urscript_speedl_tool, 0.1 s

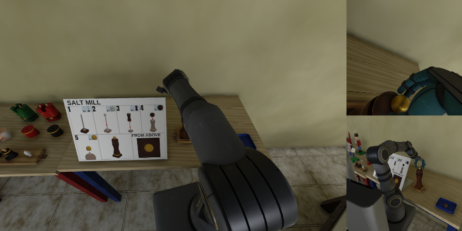R 63 431 435, 0 100 -2, 61 2 79, 33, tips 13 17 105, 20 62 106, 5 63 105. Base. Camera 1446, 0 74 67, 100 0 0

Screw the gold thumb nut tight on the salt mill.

speedl(in_tool([0.001, 0.006, -0.001, -0.01, -0.02, -1.94]), a=5)
rq_move(150)
set_thumb([0.000, 0.000, 0.000])
set_index([0.000, 0.000, 0.000])
set_middle([0.000, 0.000, 0.000])
set_base([0.000, 0.000, 0.00])
